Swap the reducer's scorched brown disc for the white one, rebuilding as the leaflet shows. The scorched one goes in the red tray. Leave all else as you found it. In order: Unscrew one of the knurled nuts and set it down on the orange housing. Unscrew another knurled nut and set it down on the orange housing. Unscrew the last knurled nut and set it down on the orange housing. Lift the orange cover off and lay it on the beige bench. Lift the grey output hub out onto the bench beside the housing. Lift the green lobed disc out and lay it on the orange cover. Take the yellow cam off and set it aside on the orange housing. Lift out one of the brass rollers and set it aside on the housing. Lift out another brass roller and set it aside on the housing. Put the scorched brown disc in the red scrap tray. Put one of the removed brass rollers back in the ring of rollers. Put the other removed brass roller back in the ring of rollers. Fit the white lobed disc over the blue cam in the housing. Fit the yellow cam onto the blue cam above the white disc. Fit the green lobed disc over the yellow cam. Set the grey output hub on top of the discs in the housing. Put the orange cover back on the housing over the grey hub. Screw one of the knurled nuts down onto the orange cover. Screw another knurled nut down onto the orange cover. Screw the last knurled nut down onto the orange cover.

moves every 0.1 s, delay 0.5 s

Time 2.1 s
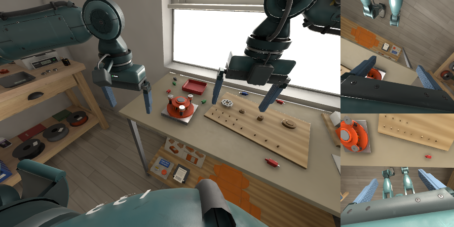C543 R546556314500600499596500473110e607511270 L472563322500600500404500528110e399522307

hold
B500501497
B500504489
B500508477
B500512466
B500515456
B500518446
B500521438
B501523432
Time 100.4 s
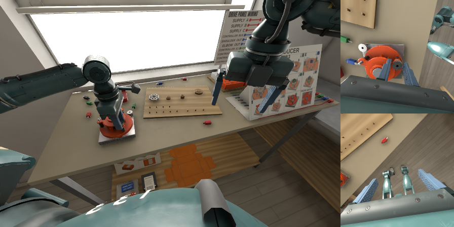C543 R546556314500600499596500473110e607511270 L455590330501600501495501400032e387546297

L500500500500552501500
L500500500501552501500
L500500500500551500500
L500500500500551500500
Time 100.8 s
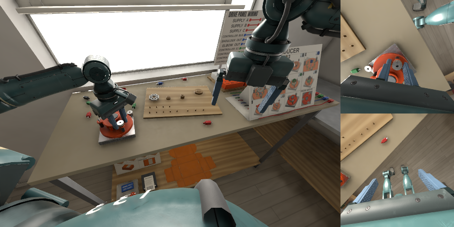C543 R546556314500600499596500473110e607511270 L455590330501600501428502431032e387545297

L500500500500551500500e500497500
L500500500500552501500
L500500500501552501500
L500500500500552500500
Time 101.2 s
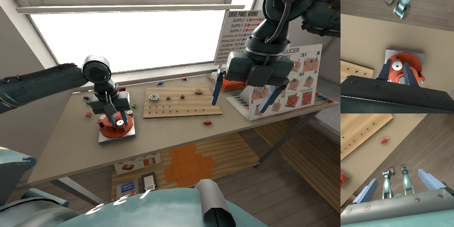C543 R546556314500600499596500473110e607511270 L455590330501600501400501501032e387546297

L500500500500551500500
L500500500500551500500
L500500500500552501500
L500500500501552501500
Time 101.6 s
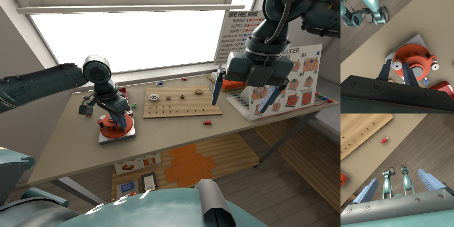C543 R546557314500600499596500473110e607511270 L455590330501600501430500571032e387546297

L500500500501551500500e499496499
L500500500500551500500
L500500500500551500500
L500500500500552501500
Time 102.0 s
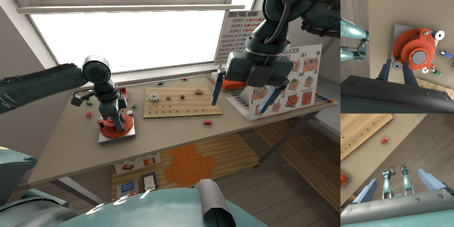C543 R546557314500600499596500473110e607511270 L455590330501600501499499600032e387546297

L500500500500552501500
L500500500500551500500
L500500500500551500500
L500500500501551500500
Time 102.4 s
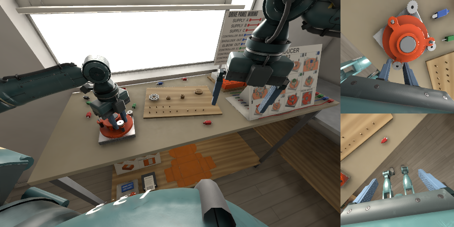C543 R546556314500600499596500473110e607511270 L455590330501600501569498572032e387545297

L500500500501552500500e499496499
L500500500500548500488
L500500500500531500500
L500500500500512500500
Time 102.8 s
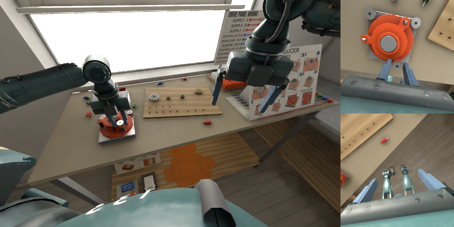C543 R546556314500600499596500473110e607511270 L455590330501600501600499503032e387546297

hold
L500500500500500500500
L500500500500500500494
hold
